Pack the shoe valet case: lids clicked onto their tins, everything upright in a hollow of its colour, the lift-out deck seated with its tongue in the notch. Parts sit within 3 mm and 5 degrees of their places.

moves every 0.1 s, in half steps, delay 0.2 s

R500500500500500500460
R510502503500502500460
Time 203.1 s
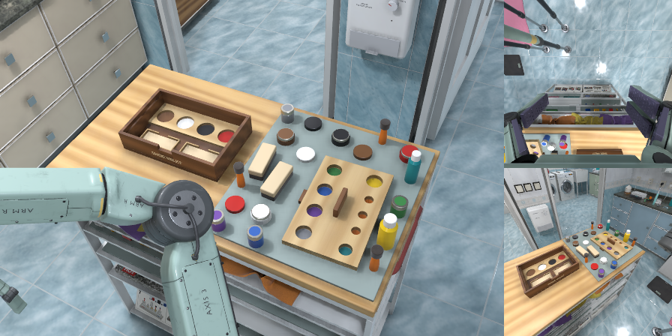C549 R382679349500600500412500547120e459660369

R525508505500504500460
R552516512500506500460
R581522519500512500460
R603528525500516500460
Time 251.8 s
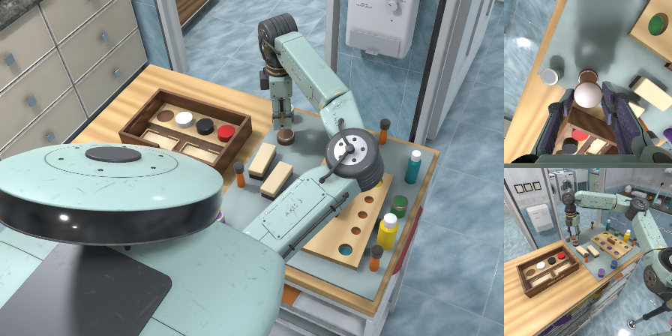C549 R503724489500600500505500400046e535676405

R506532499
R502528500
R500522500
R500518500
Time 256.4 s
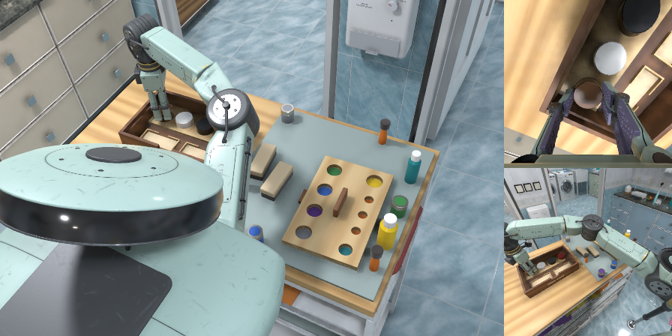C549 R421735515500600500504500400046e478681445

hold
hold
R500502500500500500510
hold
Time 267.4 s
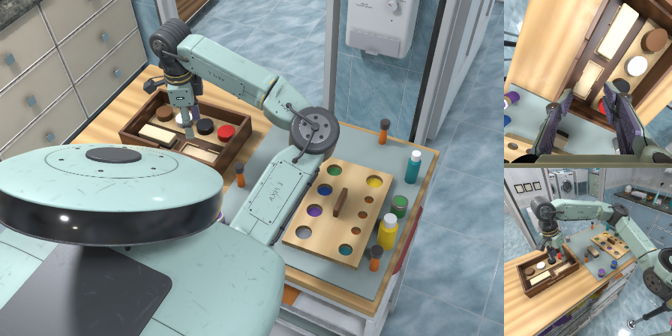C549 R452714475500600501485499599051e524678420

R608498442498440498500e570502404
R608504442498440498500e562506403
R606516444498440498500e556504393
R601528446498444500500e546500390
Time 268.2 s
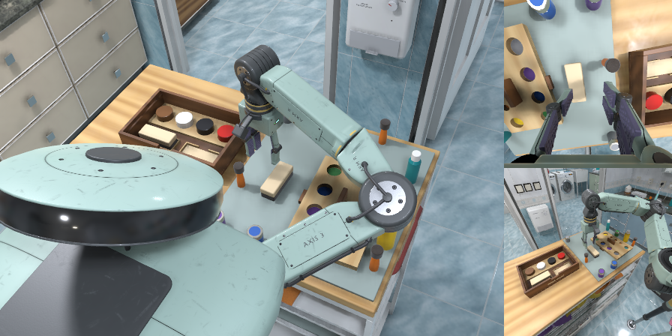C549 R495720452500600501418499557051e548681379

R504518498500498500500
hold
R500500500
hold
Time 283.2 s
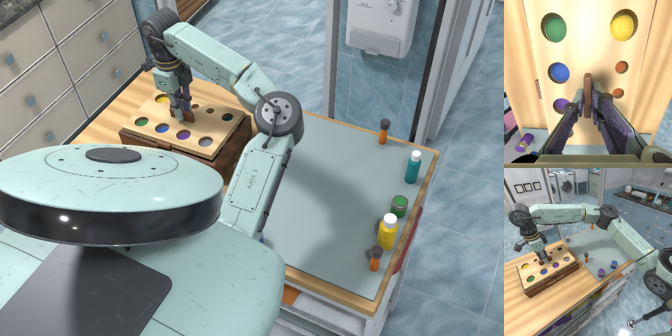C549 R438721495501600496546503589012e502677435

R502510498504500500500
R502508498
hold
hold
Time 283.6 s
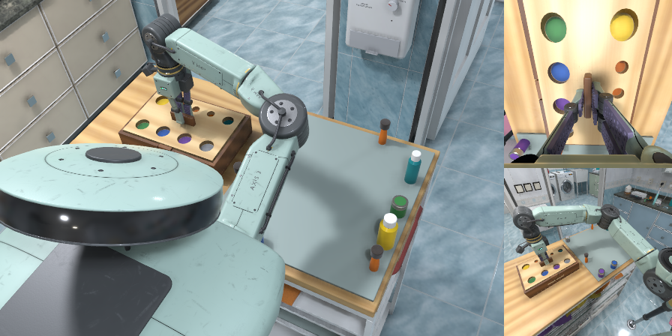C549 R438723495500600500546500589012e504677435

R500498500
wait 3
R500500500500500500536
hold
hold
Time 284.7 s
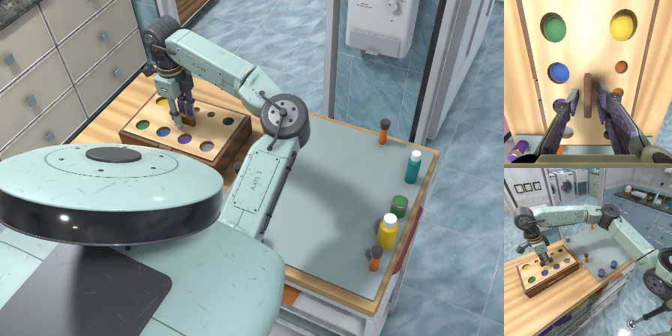C549 R439723495500600500546500589039e504677435

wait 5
R500498500
hold
R498498500
hold
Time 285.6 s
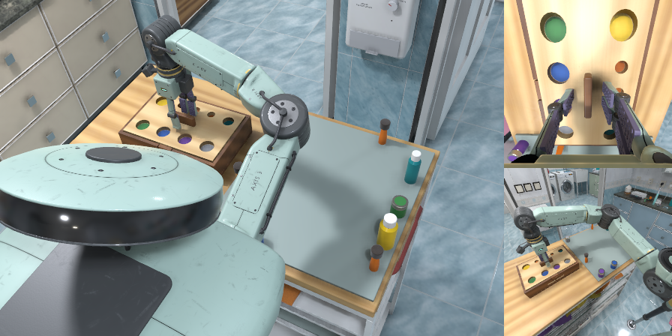C549 R439723495500600500546500589048e504677435

hold
R517496492
R536492480
R568488464
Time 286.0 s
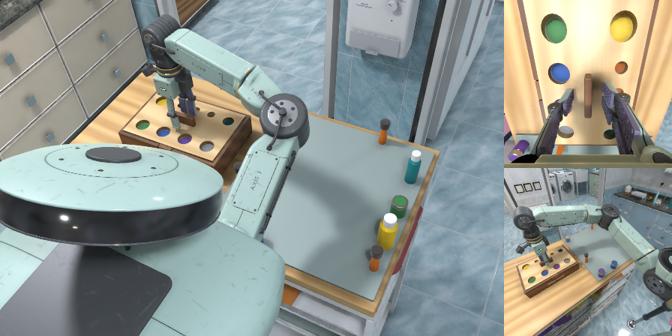C549 R438723494500600500546500589048e505677434

R593488451
R610490441
R614492437
R618496437
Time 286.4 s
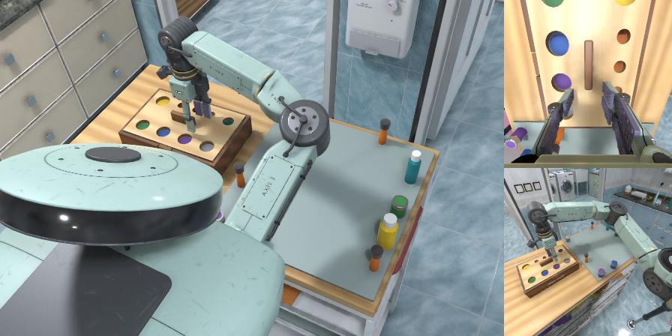C549 R455721486500600501546499589048e521676422

R622498436
R618498439
R620498436
R618498437
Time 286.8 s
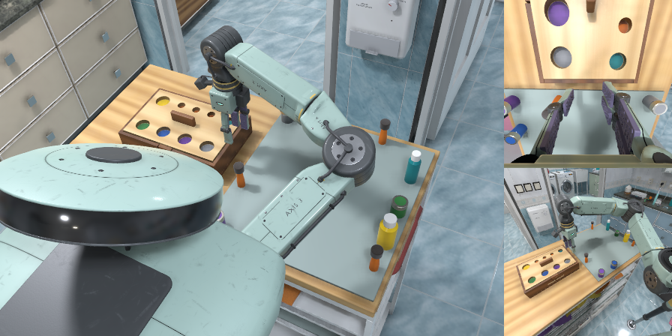C549 R479720473500600501546499589048e538678402

R620498436e540496389
R620498436e532494388
R618498437e525506399
R618500439e517506401
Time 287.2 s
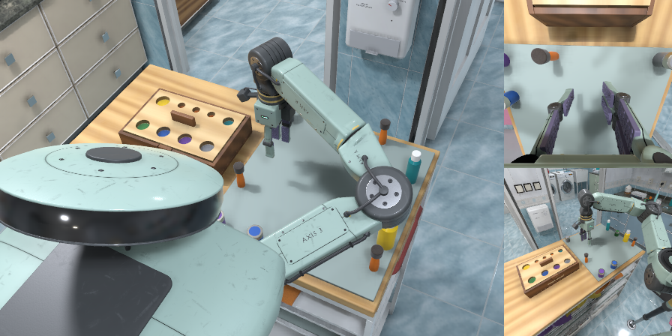C549 R505719459500600500546500589048e547679379

R618502439e505488401
R618500437e502494407
R618500437e501510419
R618504439e494498424
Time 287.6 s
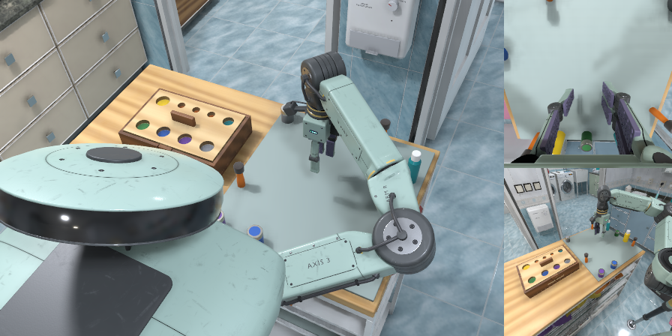C549 R529719446500600500546500589048e550679358

R618508437e488490429
R604510442e492502447
R591516452e498516462
R567520466
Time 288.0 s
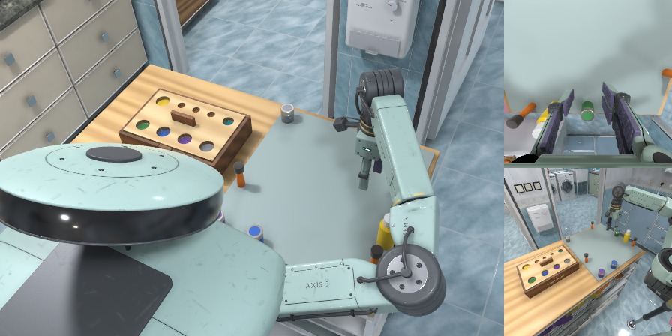C549 R554720432500600500546500589048e548680343

R536520482
R513512494
hold
hold
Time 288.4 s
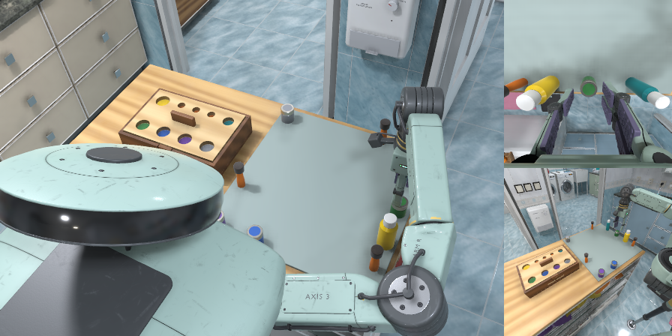C549 R566724426500600500546500589048e548683339

hold
hold
hold
hold
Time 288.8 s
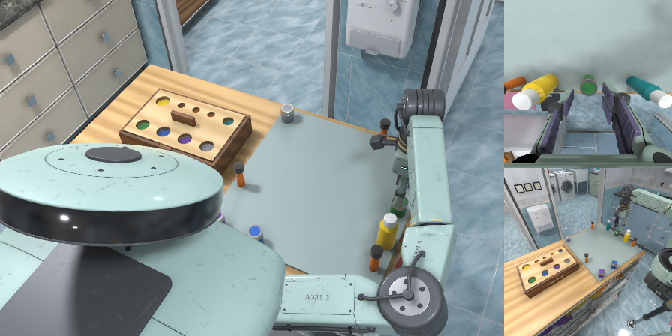C549 R566724426500600500546500589048e548683339

hold
R498520502
R498540502
R500544500
R502538500
R500528500
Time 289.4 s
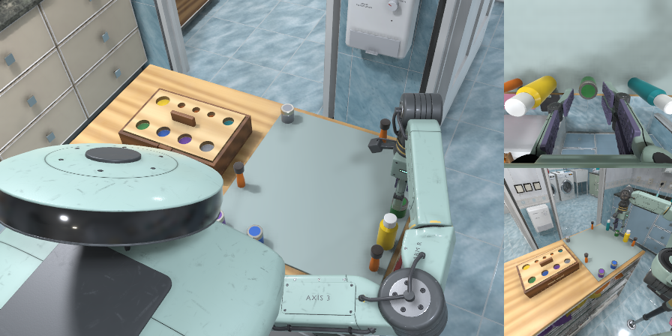C549 R566730426500600500546500589048e549686339

R500518500
R500508500
hold
hold
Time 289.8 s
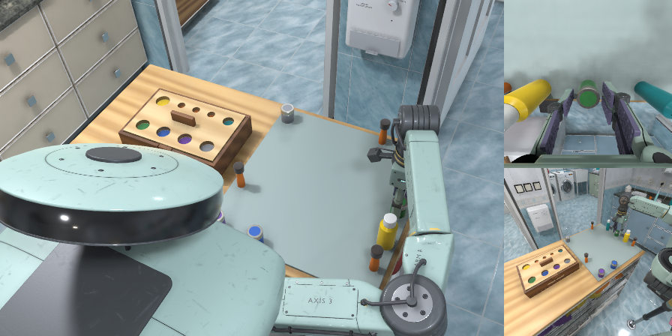C549 R566735426500600500546500589048e549688338

R500500500500500500460
R500500500500500500460
R500500500500500500460
R500500500500500500460
R500500500500500500465
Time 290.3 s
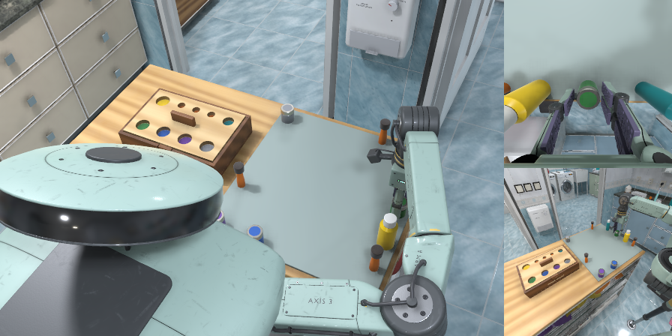C549 R566735426500600500546500589039e549688338

hold
hold
hold
R491486505
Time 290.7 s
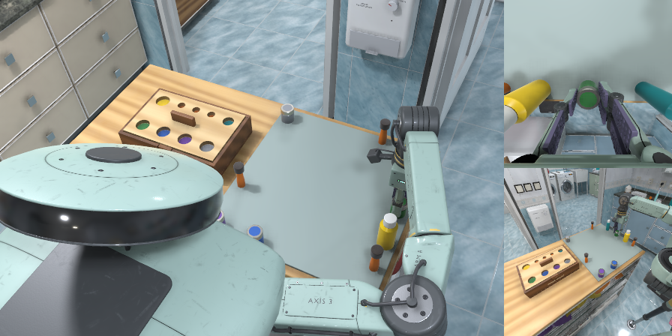C549 R566735426500600500546500589034e549688338

R473472511
R441462527
R410460540
R391464548
R381470552
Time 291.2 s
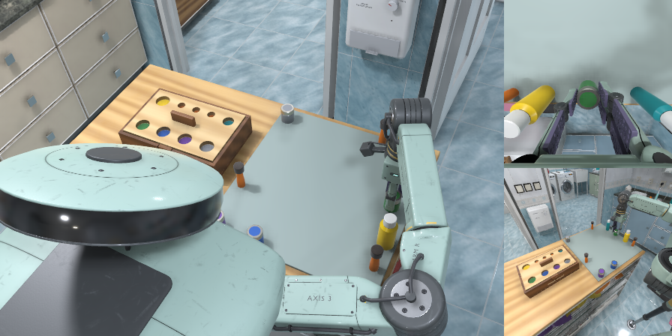C549 R558729430501600500546500589034e549683343

R379476552
R379478554
R381482554
R379484554
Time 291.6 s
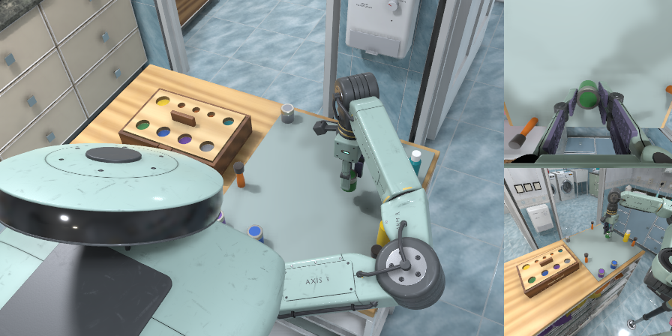C549 R533723441501600499546500589034e548676356

R379484554
R379482554e483492599
R381484554e477498603
R381486554e465486601
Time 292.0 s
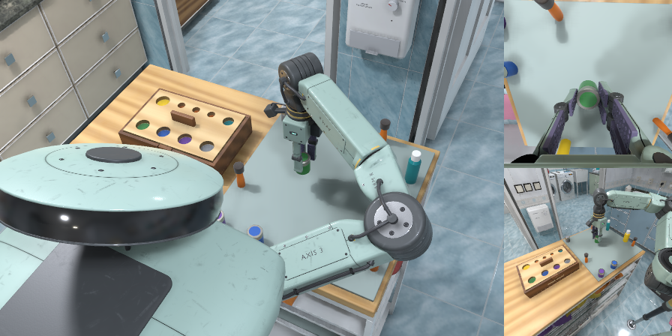C549 R507719452501600499546500589034e545671375

R377484554e460498609
R379484554e454506610
R383486553e441494601
R381486552
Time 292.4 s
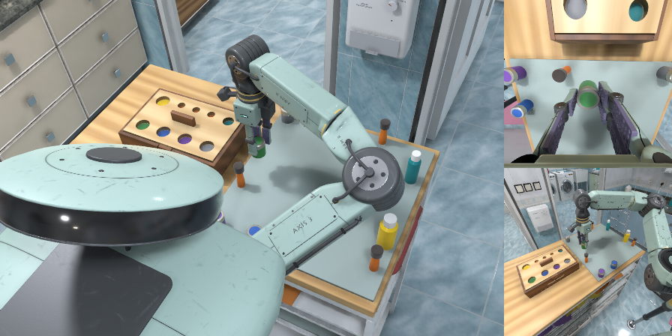C549 R481716464501600499546500589034e536670399

R379484552e424502597
R377484554e416514598
R377488556
R381490554
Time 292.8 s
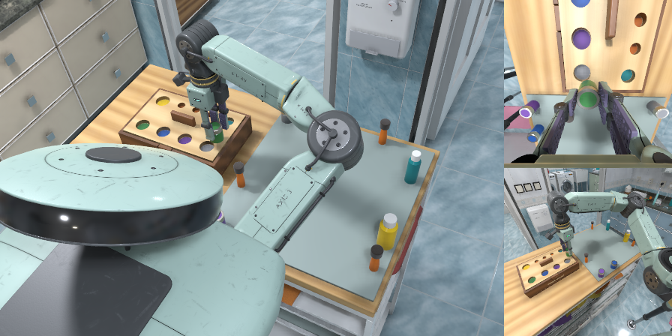C549 R455713475501600499546501589034e519670420

R377492554
R381498554
R393506550
R406512543
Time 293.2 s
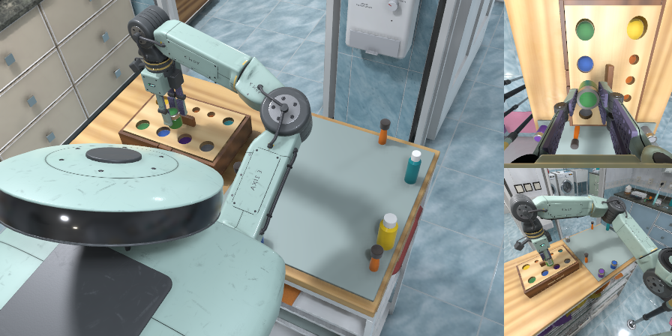C549 R429711487501600499546501589034e495669435

R435518529
R466522518
R489514509
hold
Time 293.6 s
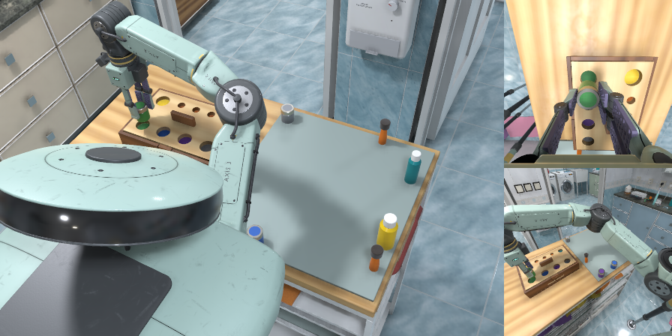C549 R411714494501600499546500589034e481671441

hold
R502500500
hold
hold
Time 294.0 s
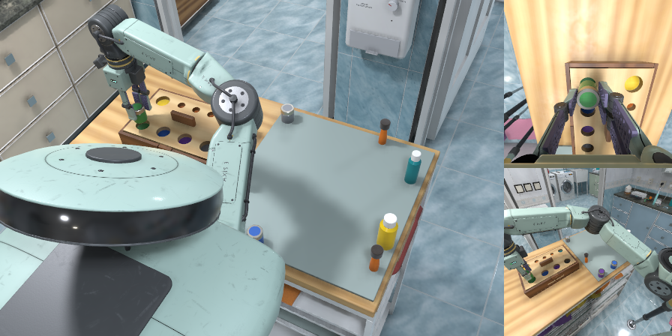C549 R411715495500600500546500589034e481672441

hold
R502500500
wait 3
R500514500
R500528500
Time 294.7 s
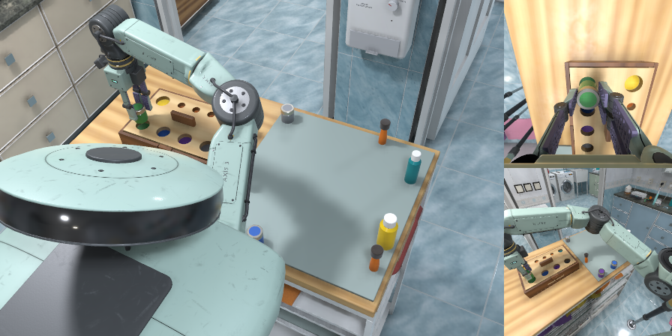C549 R411715495500600500546500589034e481672441

R500530500
R500524500
R500518500
R500514500
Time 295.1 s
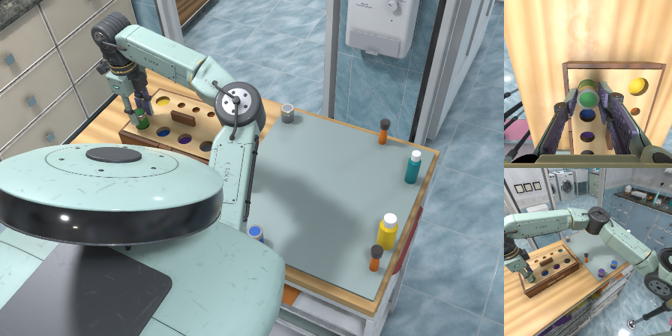C549 R411721495500600500546500589034e482674442

R500510500
R502506500
hold
hold
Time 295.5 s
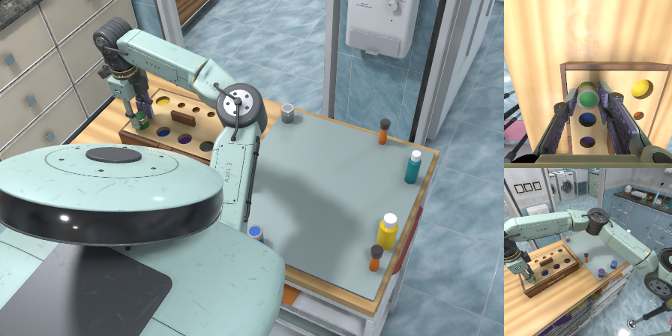C549 R411723495500600500546500589034e483675442

R500502500
hold
R500502500500502500513
hold
R500502500500500500500
hold
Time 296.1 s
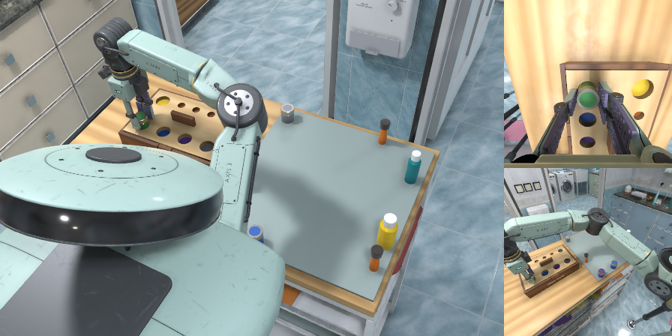C549 R411723495500600500547500588035e483675442

hold
hold
hold
hold
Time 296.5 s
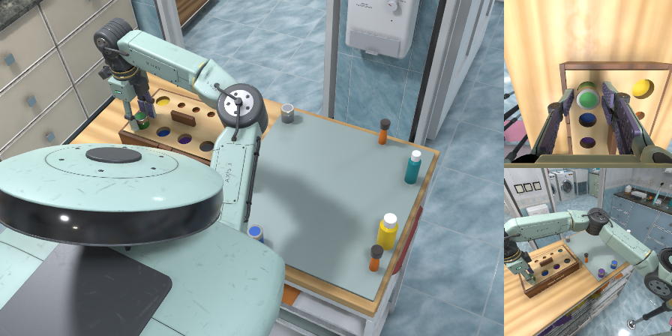C549 R411723495500600500546500589047e483675442

R500482500
R502462496
R514444478
R530438458
R553454430
R568478408
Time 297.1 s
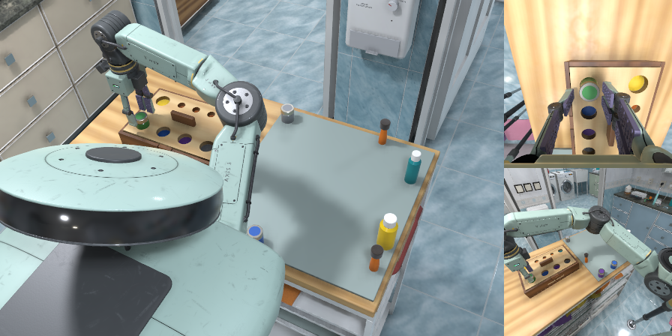C549 R413715492500600500546500589047e486670439

R575500397
R577512393
R576520391
R576522391
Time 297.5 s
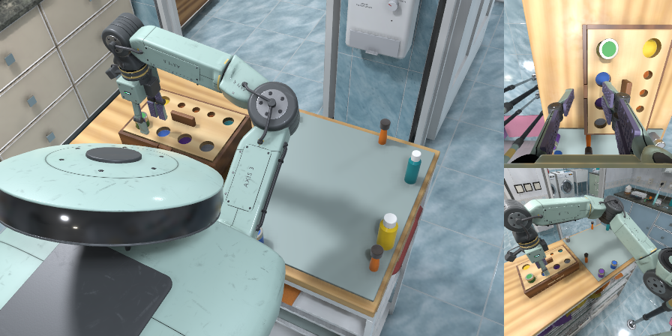C549 R427711473500600501546499589047e507666427

R576524391
R577524393
R575526393
R575526395e577538417
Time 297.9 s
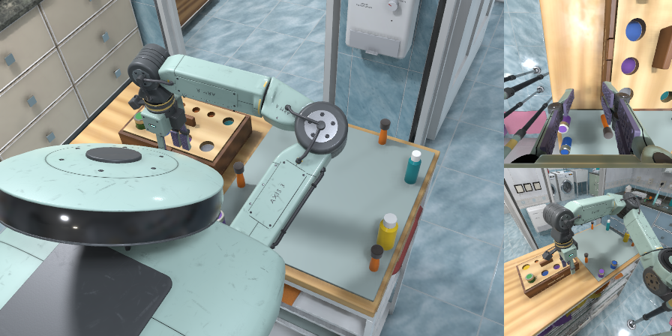C549 R443715450500600501546499589047e527668411

R569528402
R559528417
R542526441
R524520465
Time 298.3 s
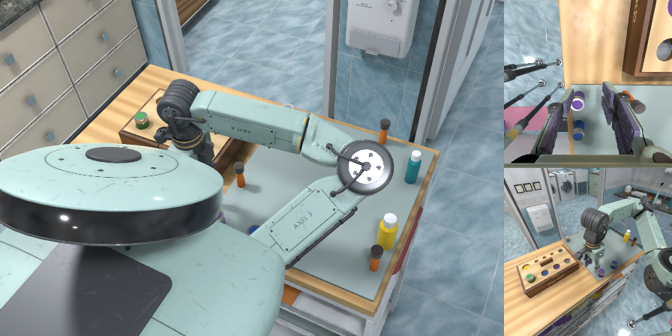C549 R458721428500600501546499589047e542676393

R510512485
hold
hold
hold
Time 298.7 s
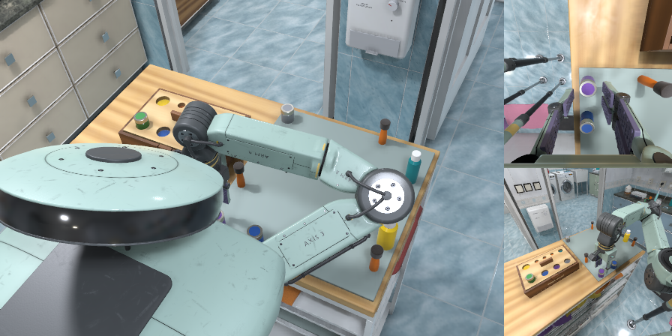C549 R462724422500600500546500589047e545679388

R500520500
R502540500
R502544500
R500538500
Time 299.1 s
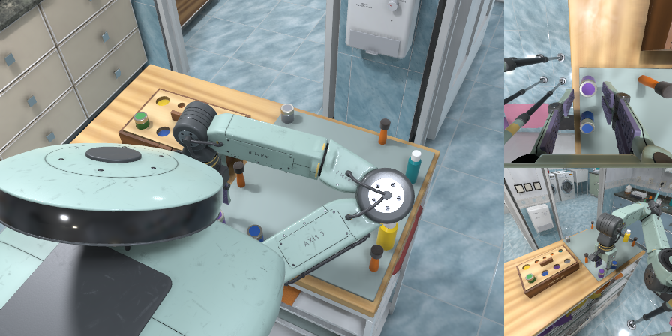C549 R462727422500600500546500589047e545681388

R500526500
R500518498
hold
hold
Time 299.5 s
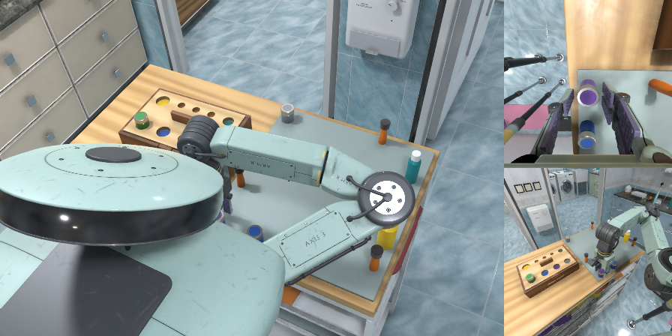C549 R463734422500600500546500589047e546684389

hold
hold
R500500502500500500460
R500500500500500500460
R500500500500500500460
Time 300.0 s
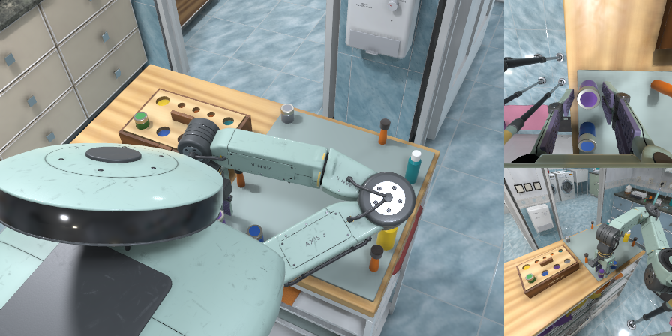C549 R463735422500600500546500589047e546684389

R500500500500500500460
hold
hold
hold
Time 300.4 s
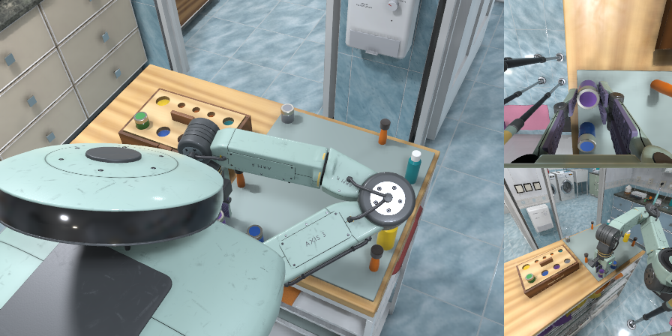C549 R463735422500600500546500589035e546684389

hold
R498484504
R494468515
R483450542
R474440569
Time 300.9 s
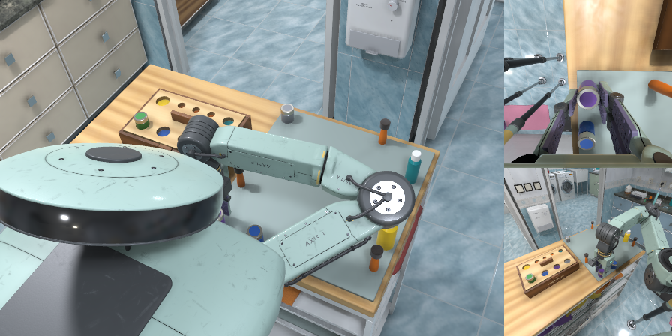C549 R462732423500600500546500589034e545682389

R464444591
R459454603
R456460614
R456466614
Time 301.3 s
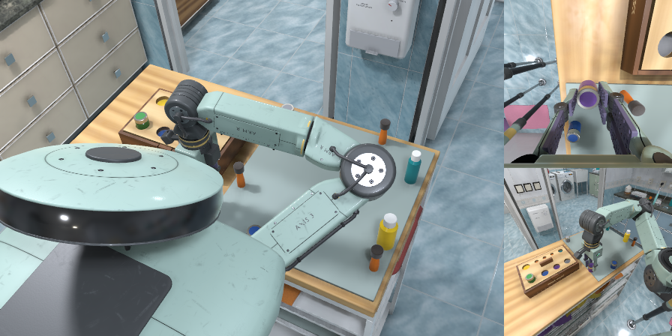C549 R455720441500600499546501589034e535674403

R456472614
R456476614
R458484607
R466496588
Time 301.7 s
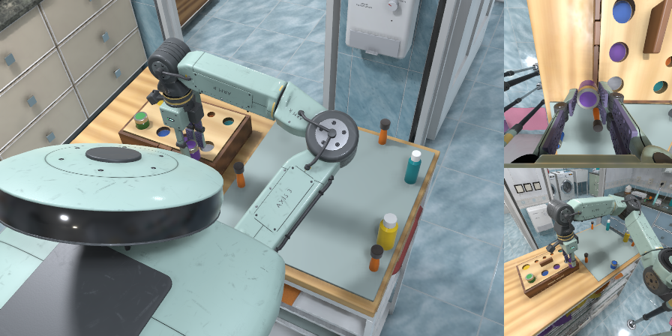C549 R446713465500600498546501589034e521670419

R479508561
R488516534
R496512515
hold
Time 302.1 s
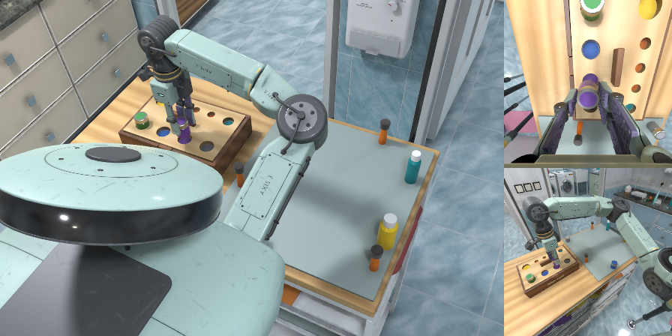C549 R440714479500600499546501589034e512671427

hold
hold
R500516500
R500528500
R500530500
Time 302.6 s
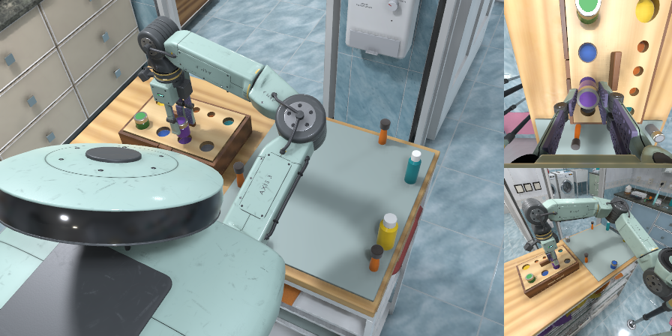C549 R440715480500600500546500589034e512672427

R500524500
R500518498
R500514500
R500510500
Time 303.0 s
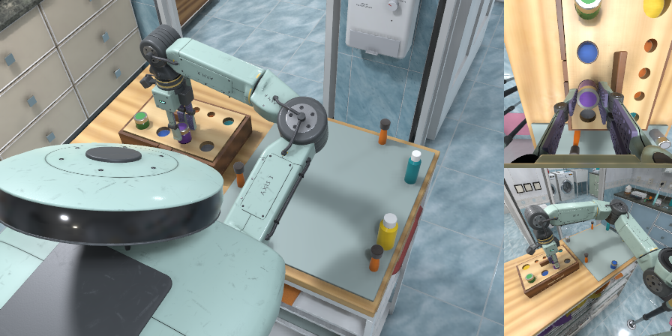C549 R440721480500600500546500589034e513674428

R500506500
R500504500
hold
hold
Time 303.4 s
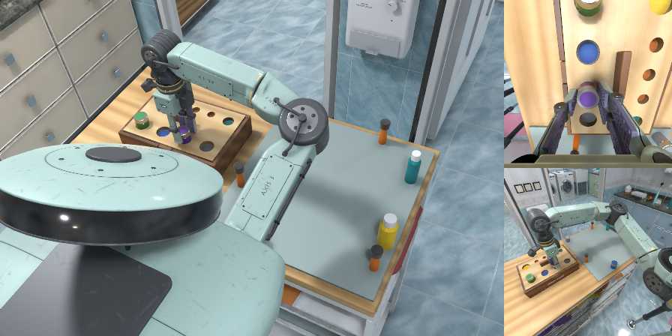C549 R440723480500600500546500589034e513675428

R500502500500500500513
hold
hold
hold
hold
